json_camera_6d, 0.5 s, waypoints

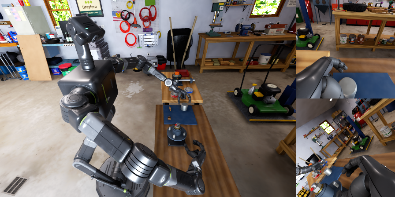R 241 259 754, -27 -40 88, 96 -19 20, 40, tips 15 18 125, 24 73 126, 7 74 125, -10 40 66, -21 40 59. L 314 32 1155, 16 99 -5, -98 15 -14, 80, tips 15 1 124, 24 -93 126, 6 -94 126, -10 -40 66, -22 -39 59. Base. Camera 776, -4 -82 -57
{"right": {"position": [0.241, 0.259, 0.754], "rotation": [-0.090, -0.898, -0.431, 0.960, -0.194, 0.204], "gripper": 0.040, "thumb": [0.015, 0.018, 0.125], "index": [0.024, 0.073, 0.126], "middle": [0.007, 0.074, 0.125], "ring": [-0.010, 0.040, 0.066], "little": [-0.021, 0.040, 0.059]}, "left": {"position": [0.314, 0.032, 1.155], "rotation": [0.133, -0.077, -0.988, -0.978, 0.153, -0.144], "gripper": 0.080, "thumb": [0.015, 0.001, 0.124], "index": [0.024, -0.093, 0.126], "middle": [0.006, -0.094, 0.126], "ring": [-0.010, -0.040, 0.066], "little": [-0.022, -0.039, 0.059]}, "base": [0.000, 0.000, 0.000]}

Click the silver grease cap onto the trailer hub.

{"right": {"position": [0.241, 0.259, 0.754], "rotation": [-0.090, -0.897, -0.432, 0.960, -0.195, 0.203], "gripper": 0.022, "thumb": [0.015, 0.027, 0.125], "index": [0.024, 0.062, 0.126], "middle": [0.007, 0.064, 0.125], "ring": [-0.010, 0.040, 0.066], "little": [-0.021, 0.040, 0.059]}, "left": {"position": [0.318, 0.057, 1.173], "rotation": [0.133, -0.077, -0.988, -0.977, 0.155, -0.144], "gripper": 0.076, "thumb": [0.015, -0.001, 0.124], "index": [0.024, -0.092, 0.125], "middle": [0.006, -0.093, 0.126], "ring": [-0.010, -0.040, 0.065], "little": [-0.021, -0.039, 0.060]}, "base": [0.000, 0.000, -0.001]}
